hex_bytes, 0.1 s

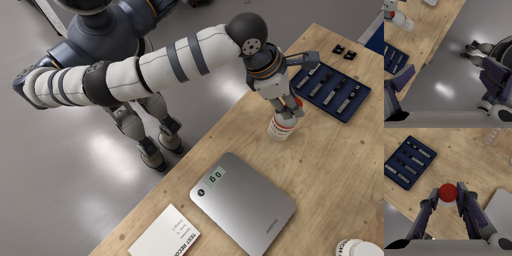R 191 478 284, 55 83 -8, -14 0 -99, 34. L 28 346 475, -5 97 -24, -98 0 18, 120. Camera 632, -7 90 43, 100 8 0

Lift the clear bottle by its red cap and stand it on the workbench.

7F7802815800800800FEE800800800800800800000
